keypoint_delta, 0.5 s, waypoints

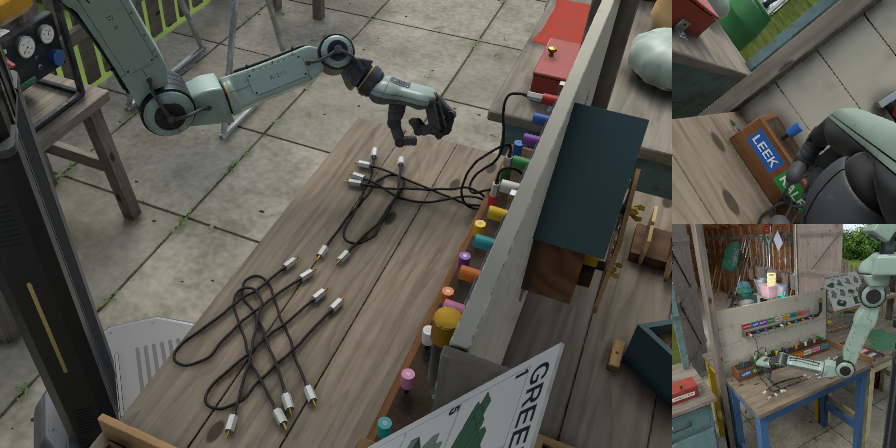R 188 880 1205, 31 90 -31, 93 -36 -9, 21, tips 22 28 129, 23 84 130, 8 53 90, -13 49 80. Base. Camera 980, 0 68 74, 100 0 0

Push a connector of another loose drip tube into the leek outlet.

R473528483445507618440533611t500500500i500499500m500500499r500500500 B500500500
